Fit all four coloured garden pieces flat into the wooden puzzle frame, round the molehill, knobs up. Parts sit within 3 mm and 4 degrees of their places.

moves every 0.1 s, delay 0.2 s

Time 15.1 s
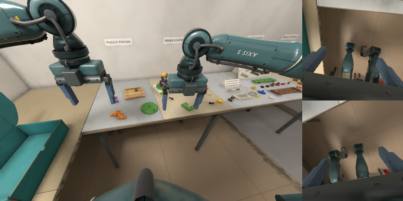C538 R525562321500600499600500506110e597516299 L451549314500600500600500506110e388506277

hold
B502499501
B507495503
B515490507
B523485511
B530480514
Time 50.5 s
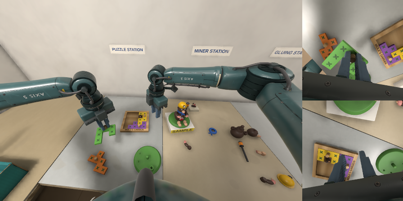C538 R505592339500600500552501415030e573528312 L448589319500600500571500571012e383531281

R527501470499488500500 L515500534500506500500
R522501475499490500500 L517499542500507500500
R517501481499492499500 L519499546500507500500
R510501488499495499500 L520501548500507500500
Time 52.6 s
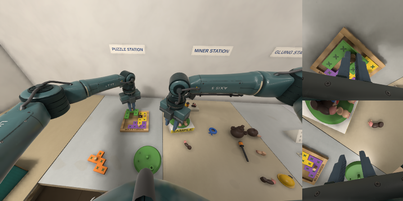C538 R520591322500600500571500430030e593528304 L467607366499600499586502550012e424541306

L501509500
L500509500
L500509500
L500508500
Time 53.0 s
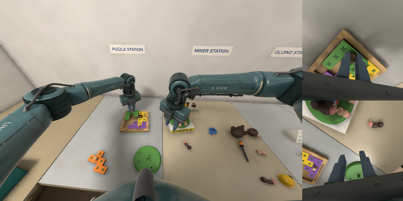C538 R520591322500600500571500430030e593528304 L467611366499600499586502551012e425543306

L500507500
L500506501
hold
L500501500
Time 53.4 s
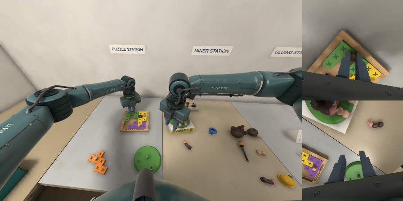C538 R520591322500600500571500430030e593528304 L467614366499600499586501551012e425545306

hold
hold
L500500500500500500518
hold
hold
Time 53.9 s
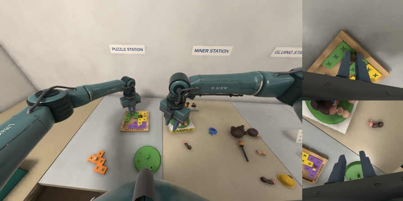C538 R520591322500600500571500430030e593528304 L467615366499600499586501551013e426545306

hold
L500494500
L500482500
L497471494500498500500
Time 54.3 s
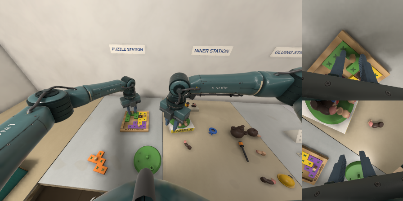C538 R520591322500600500571500430030e593528304 L467615366499600499586501551030e426545306

L493467484500494500500
L487473472500490500500
Re500499500 L483484462500486500500e458484485
L481493455499484500500
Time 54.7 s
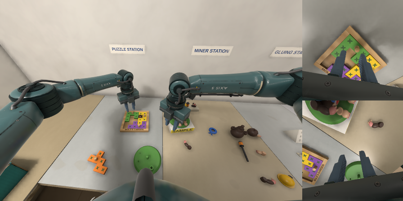C538 R520591322500600500571500430030e593528304 L465603362499600500583501556030e420540305

L480499453499483500500
L479500453500482500500
L479501453500482500500
L479501453499482500500
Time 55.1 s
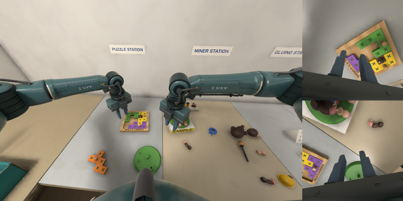C538 R520591322500600500571500430030e593527304 L457600344499600500569501573030e403535298

L480501453499483499500
L480501453499483499500
L479501453500482500500
L479501454500482500500
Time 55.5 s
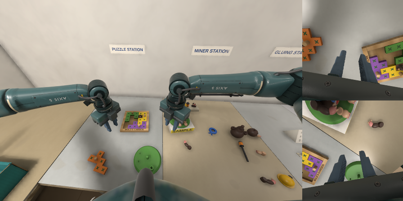C538 R520591322500600500571500430030e593527304 L449600325500600500548500588030e388535287

L480501453499483500500
L482504457499484500500e477500466
L485508465499487500500
L489511476500491500500
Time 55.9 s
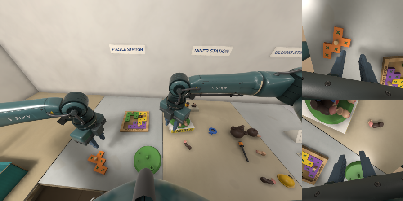C538 R520591322500600500571500430030e593527304 L441600305500600500525500597030e376536273

L494514487500495500500
L498512495
hold
hold
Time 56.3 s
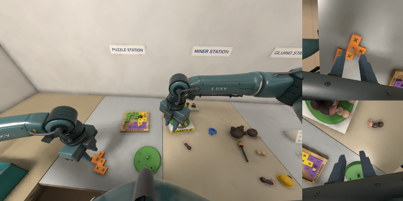C538 R520592322500600500571500430030e593528304 L437606296500600501513499599030e371537263

hold
hold
L500512501
L501523501
L501526500499500500500
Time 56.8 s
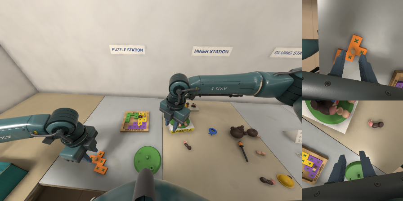C538 R520592322500600500571500430030e593528304 L437607296500600501514499599030e371538264

L500520500
L500511500
hold
hold
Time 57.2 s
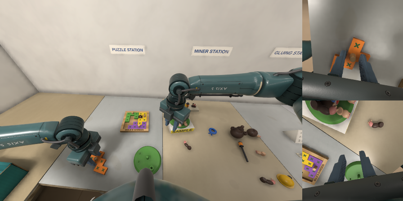C538 R520592322500600500571500430030e593528304 L437616296500600500514500599030e372542265

hold
L500500500500500500470
hold
hold
hold
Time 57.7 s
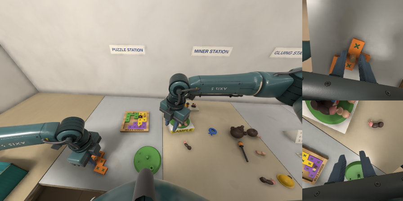C538 R520592322500600500571500430030e593528304 L437616296500600500514500599022e372542265

hold
hold
L500494500
L500484500
L501473503500502500500
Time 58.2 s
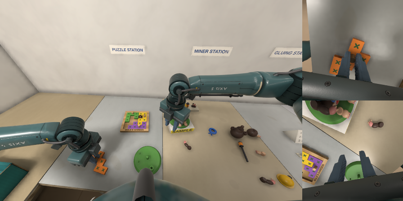C538 R520592322500600500571500430030e593528304 L437616296500600500514500599012e372542265

L504464508500505500500
Re499500500 L509465515500510500500e506484512
L513472524500516500500e513485522
L516483531500521500500e518490528
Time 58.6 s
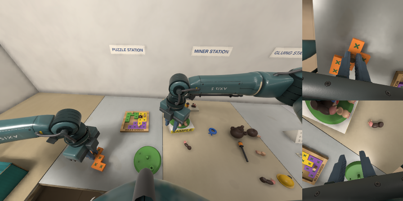C538 R520592322500600500571500430030e593528304 L438606298500600500517500599012e372539265

L518491535500523500500e519494529
L519497535500523500500
L519499535501523500500
L519500535501523500500
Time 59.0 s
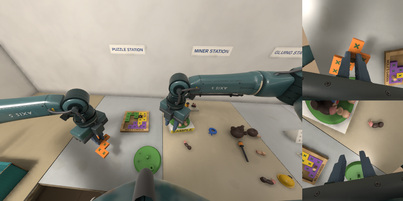C538 R520592322500600500571500430030e593527304 L444598310500600499543501590012e378533276

L519500535501524500500
L519500535500524500500
L519500535500523500500
L518500535501523499500
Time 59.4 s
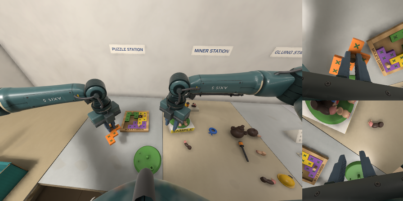C538 R520591322500600500571500430030e593527304 L452597325500600500570500571012e388533287

L518499534501523499500
L518500534501523500500
L519503535501523500500
L517510531501521500500
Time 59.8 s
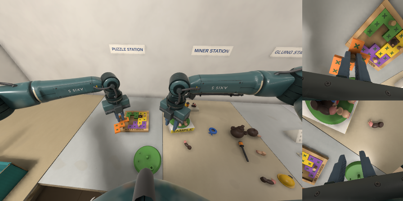C538 R520591322500600500571500430030e593527304 L459597339501600499590500545012e399534296

L512519524501516500500
L507525514501510500500
L503525506
L501520502
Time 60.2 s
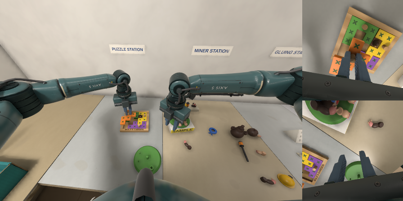C538 R520591322500600500571500430030e593527304 L466601352500600500599500517012e411537302

L500514500500500500500e501503500
L500508500
hold
hold
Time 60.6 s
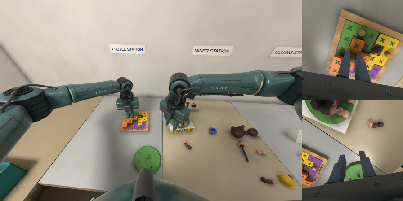C538 R520591322500600500571500430030e593527304 L467610353500600500599500513012e413541303

hold
L501502500
L501504501500500501500
L501506501
L500507500
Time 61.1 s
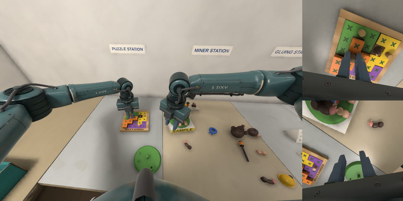C538 R520591322500600500571500430030e593527304 L467611353501600500599499513012e413541303

L500507500
L500506500
L500504500
hold
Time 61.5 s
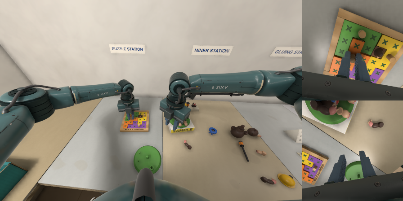C538 R520591322500600500571500430030e593527304 L467613353500600500599500513012e414542303

hold
L500501500500500500518
hold
L500500500
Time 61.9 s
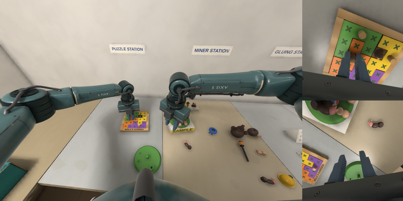C538 R520591322500600500571500430030e593527304 L467614353500600500599500513012e414543303

hold
hold
hold
L500493500
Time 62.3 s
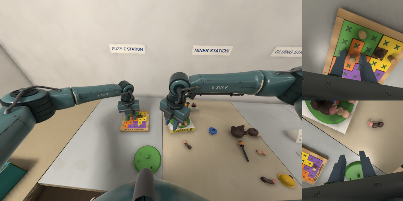C538 R520591322500600500571500430030e593527304 L467614353500600500599500513030e414543303

L500482500
L498470498
L494461494
L486460486
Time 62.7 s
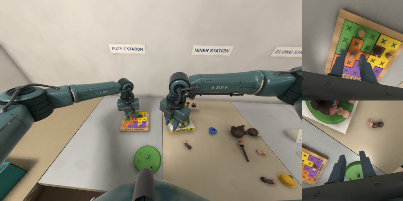C538 R520591322500600500571500430030e593527304 L467610353500600500599500513030e414541303

L477464477
L470473471
L469483469
L473492472
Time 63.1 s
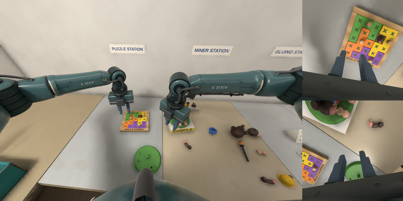C538 R520591322500600500571500430030e593527304 L460594347500600500599500513030e405533299

L479497478
L486499486
L494500494
hold
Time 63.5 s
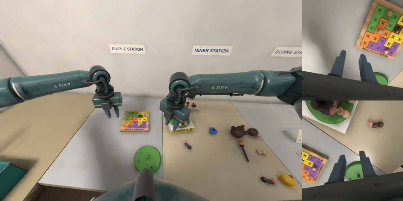C538 R520591322500600500571500430030e593527304 L450591336500600500599500513030e392531290

hold
hold
hold
hold
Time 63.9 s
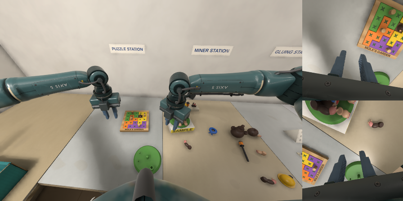C538 R520591322500600500571500430030e593527304 L449591335500600500599500513030e391531289

hold
hold
hold
hold
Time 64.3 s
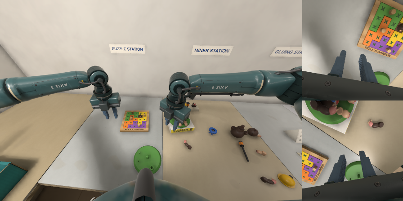C538 R520591322500600500571500430030e593527304 L449591335500600500599500513030e391531289

hold
hold
hold
hold
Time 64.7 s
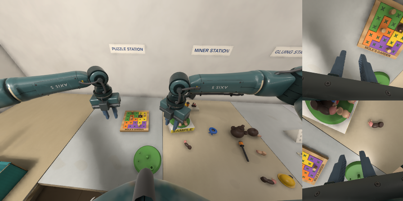C538 R520591322500600500571500430030e593527304 L449591335500600500599500513030e391531289

done
